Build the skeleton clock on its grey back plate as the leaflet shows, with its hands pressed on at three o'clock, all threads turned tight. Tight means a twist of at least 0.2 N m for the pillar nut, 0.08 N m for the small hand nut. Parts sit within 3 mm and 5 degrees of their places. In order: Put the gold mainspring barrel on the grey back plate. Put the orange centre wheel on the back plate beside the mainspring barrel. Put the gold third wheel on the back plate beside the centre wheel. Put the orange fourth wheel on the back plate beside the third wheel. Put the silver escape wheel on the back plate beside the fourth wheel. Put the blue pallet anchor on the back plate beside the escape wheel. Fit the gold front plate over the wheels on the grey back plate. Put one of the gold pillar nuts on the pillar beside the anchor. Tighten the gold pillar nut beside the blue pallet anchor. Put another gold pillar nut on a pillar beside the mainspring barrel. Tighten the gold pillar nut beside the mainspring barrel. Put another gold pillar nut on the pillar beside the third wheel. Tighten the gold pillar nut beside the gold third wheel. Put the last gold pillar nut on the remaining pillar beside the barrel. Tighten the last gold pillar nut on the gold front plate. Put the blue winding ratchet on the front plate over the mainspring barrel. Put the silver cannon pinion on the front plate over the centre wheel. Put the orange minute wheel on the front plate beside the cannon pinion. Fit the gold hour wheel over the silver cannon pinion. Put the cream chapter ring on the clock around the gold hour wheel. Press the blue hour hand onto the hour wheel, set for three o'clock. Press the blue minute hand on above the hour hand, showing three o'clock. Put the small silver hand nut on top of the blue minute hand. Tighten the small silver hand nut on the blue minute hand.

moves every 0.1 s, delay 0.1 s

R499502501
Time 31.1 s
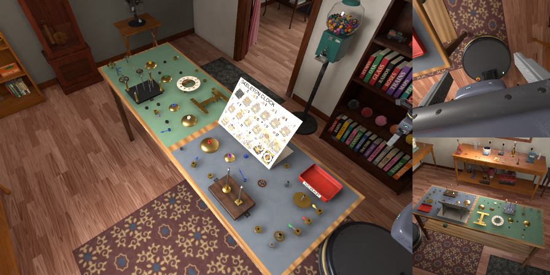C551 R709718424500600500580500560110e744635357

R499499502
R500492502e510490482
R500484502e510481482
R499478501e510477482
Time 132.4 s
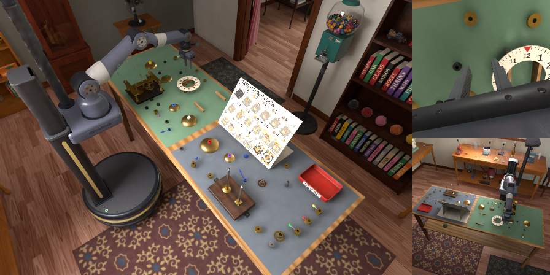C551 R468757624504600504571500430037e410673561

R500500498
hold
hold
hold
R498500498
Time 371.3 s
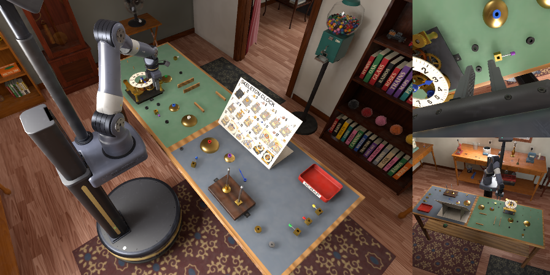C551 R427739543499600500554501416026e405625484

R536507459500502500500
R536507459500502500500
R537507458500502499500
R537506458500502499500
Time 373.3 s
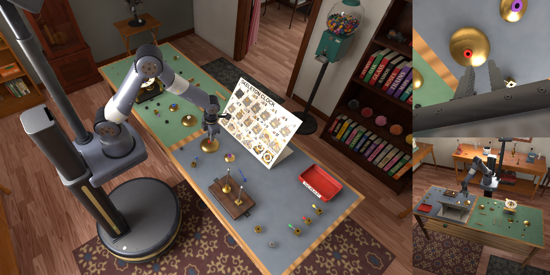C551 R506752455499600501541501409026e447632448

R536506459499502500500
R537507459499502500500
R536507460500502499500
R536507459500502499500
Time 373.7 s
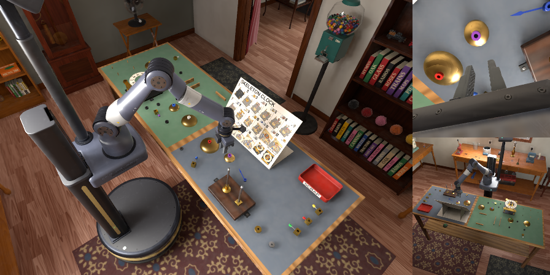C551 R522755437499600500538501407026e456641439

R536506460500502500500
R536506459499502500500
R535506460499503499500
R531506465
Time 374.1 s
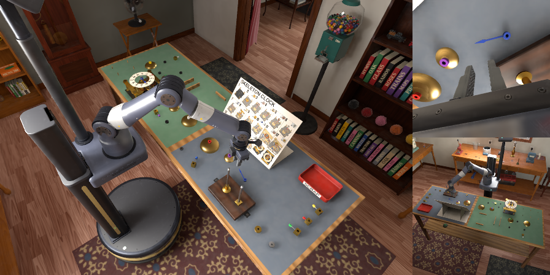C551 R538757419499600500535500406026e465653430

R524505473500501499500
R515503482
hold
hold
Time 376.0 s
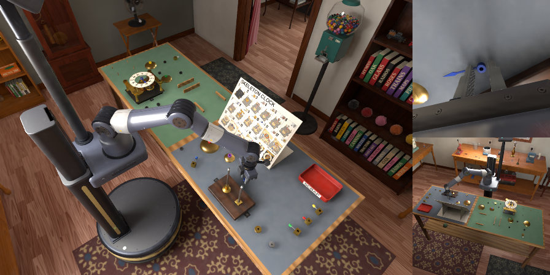C551 R547776409499600500532500405026e475675422

R499501499500500500481
hold
hold
hold
hold
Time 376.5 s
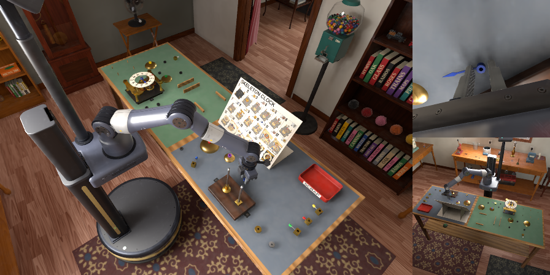C551 R547776408499600500532500405026e475675422

hold
hold
hold
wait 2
R499488500
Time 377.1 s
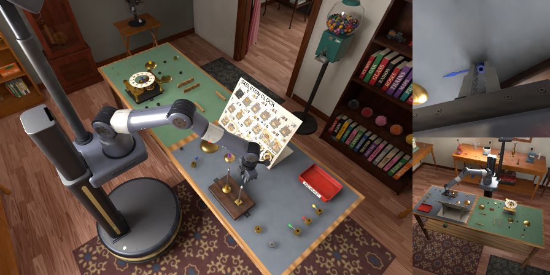C551 R547776408499600500532500405015e475675422

R499473500
R499458500
R498451500
R499445500
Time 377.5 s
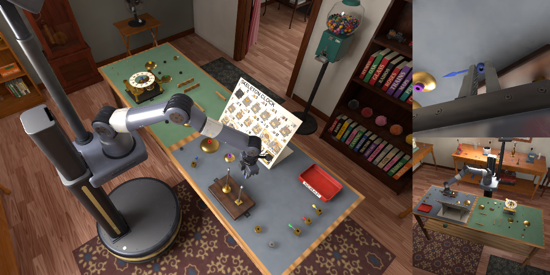C551 R547763408500600500532500405015e473669423

R499445500
R499445500
R499444500
R498445500
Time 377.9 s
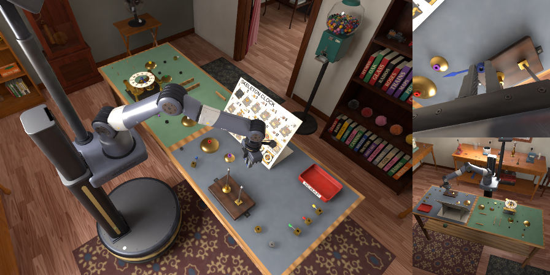C551 R547739409500600500532500405015e468658424

R497447501500501500500
R488455511500503500500
R478465523500505500500
R469483533500507500500
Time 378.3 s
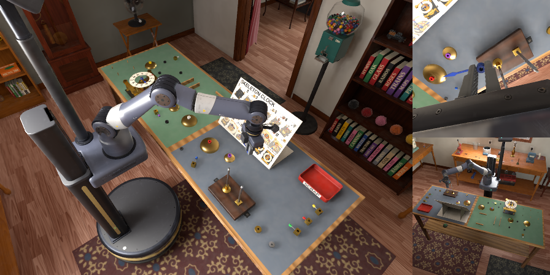C551 R544718412500600500529500404015e462649426

R465497538500508500500
R462504541500509500500
R462506541501509500500
R463506540501508500500
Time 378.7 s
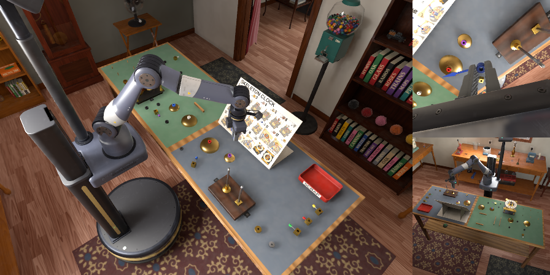C551 R529716429500600500517500401015e449634434

R463506540500508501500
R463506540500509501500
R462506540501509500500
R462505540501509500500
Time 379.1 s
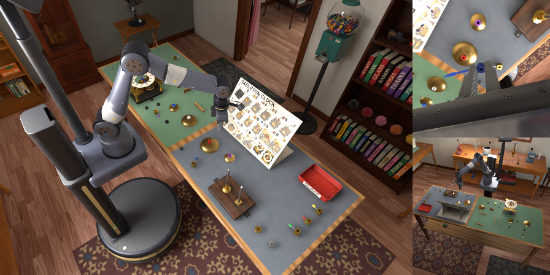C551 R513718447500600500504500400015e438626441

R463505540500509500500
R464506540500508500500
R463506540501508500500
R464506539501509501500
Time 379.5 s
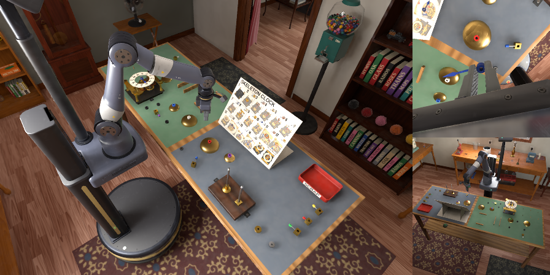C551 R497720464500600500491500400015e427620447

R463506540501509501500
R464506540500508500500
R462506540500509500500
R463506540501509500500
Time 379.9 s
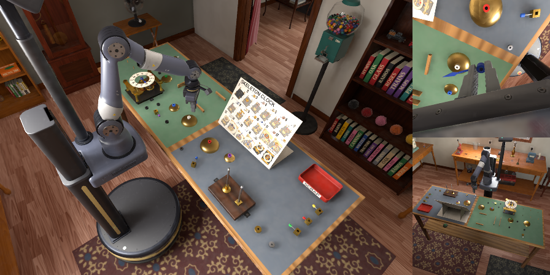C551 R481723482500600499478499402015e418617452

R464506539501509500500
R464506540501509500500
R463506540501509501500
R464506540501508501500
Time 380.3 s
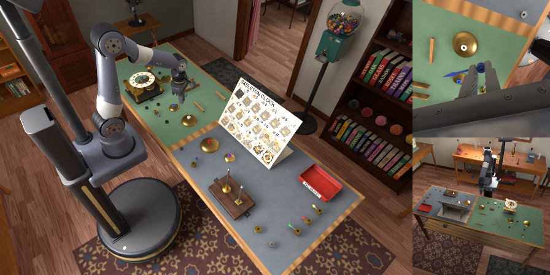C551 R465725500501600500465500406015e412616457

R463506541500508500500
R464506540500509500500
R464506540501509500500
R465506539501509501500
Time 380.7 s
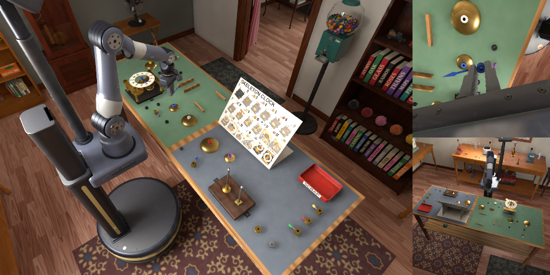C551 R449727518500600499453500412015e409617463

R464506540501509501500
R464505540501509500500
R465505540501509500500
R464506540500509500500
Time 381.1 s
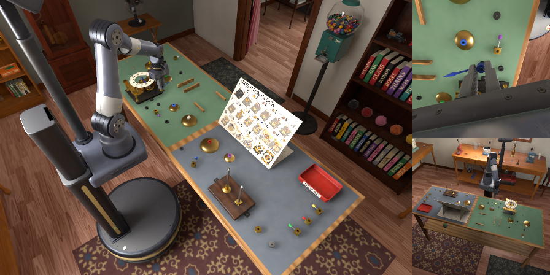C551 R433729536501600500442500419015e406620472

R464506540500508500500
R464505540501508500500
R464505540501509501500
R464506540501509501500
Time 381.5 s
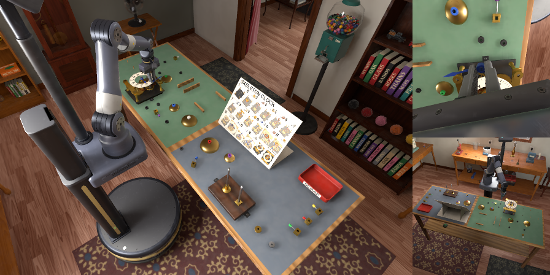C551 R418732554501600500432500427015e402624484

R465506540501509500500
R465506539501508500500
R466507536501508500500
R474510528501506500500
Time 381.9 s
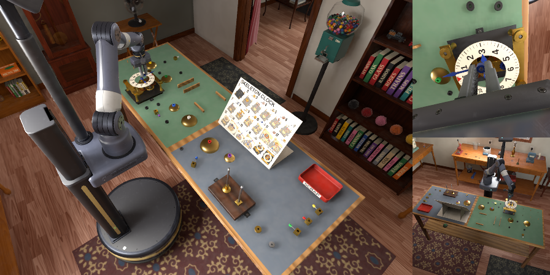C551 R402734571500600500423500436015e397632497

R482511519500504500500
R491508509
R497503502501501501500
hold
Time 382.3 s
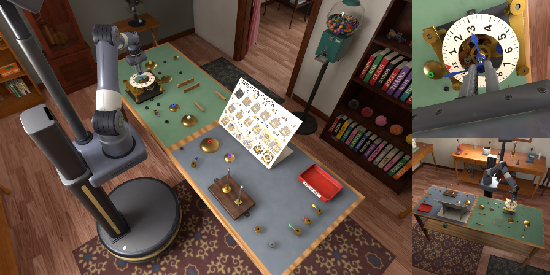C551 R395738579500600500420500440015e393638504

R501500498500500500500
hold
hold
hold
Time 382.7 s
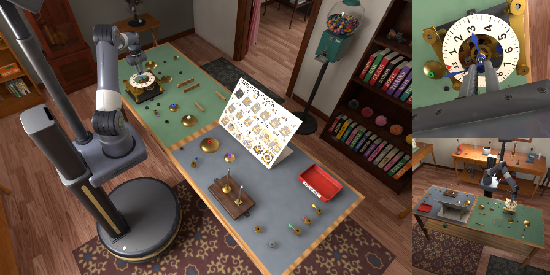C551 R395738579500600500419500441015e393638504

hold
hold
R501500498
hold
R500500498
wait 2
R500503498
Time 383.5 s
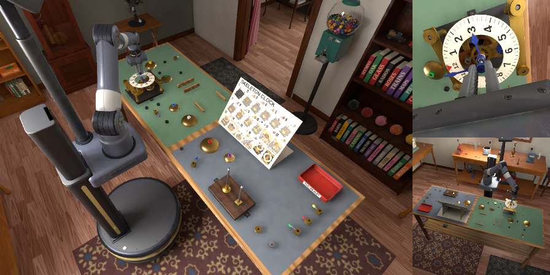C551 R396738578500600500419500441015e393638504

R500506497
R501508498501501501500
R501508499
R500510499500500500500
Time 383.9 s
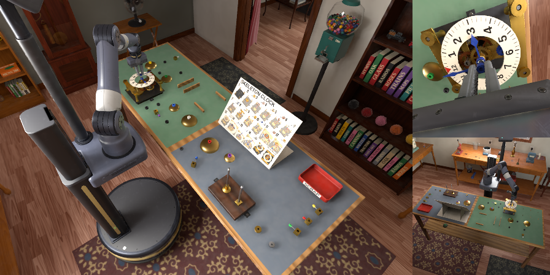C551 R396740578499600501419500441015e393639504

R500514498
R500513498
R500510498
R500509498
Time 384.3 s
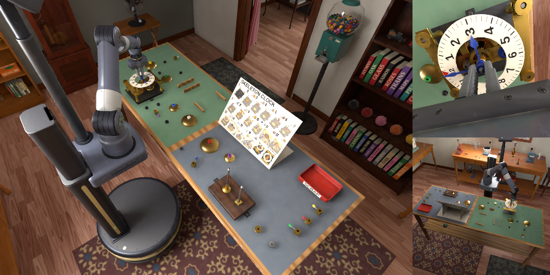C551 R396744578500600501419500441015e393640506

R500512498
R500515497
R500517497
R500516497
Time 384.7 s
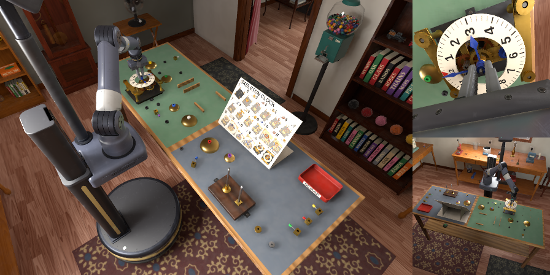C551 R396745578500600502419501441015e393641506

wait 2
R500512497
R500507497
R500503497
R500500497
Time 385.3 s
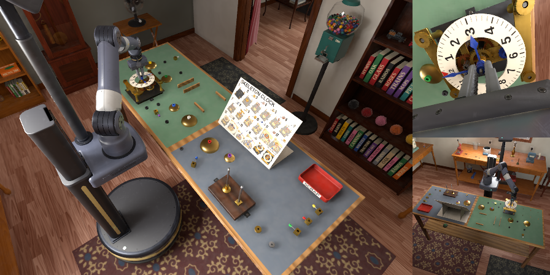C551 R396745578500600501419501441015e393641506

R500499497
hold
hold
R500499497500500500510
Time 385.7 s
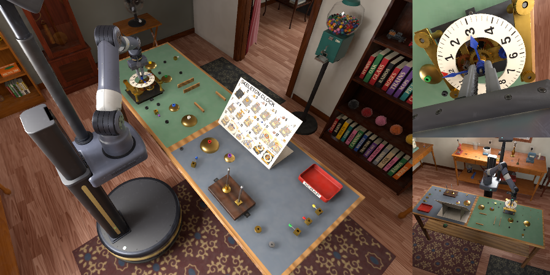C551 R396745578500600501419500441015e393641506

R500499497500500500509
hold
hold
R500494499500500500506
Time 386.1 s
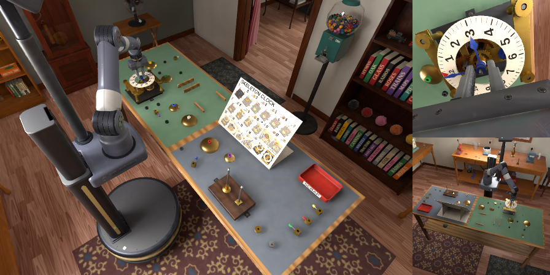C551 R396745578500600501419501441024e393640506

R500484499
R505479490500499500500
R513482474500498500500
R521490462500497500500
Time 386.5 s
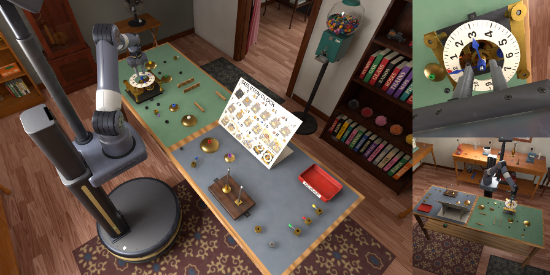C551 R397738575500600501420500440030e394637503

R525501456500496500500
R526508454499496500500
R525510454499496500500
R525510455500496500500
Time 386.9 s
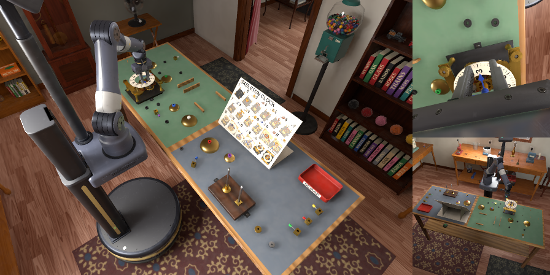C551 R408738557500600500423500436030e398628491

R525510454500496500500
R526510454500496500500
R526510454500496500500
R526510454500496500500
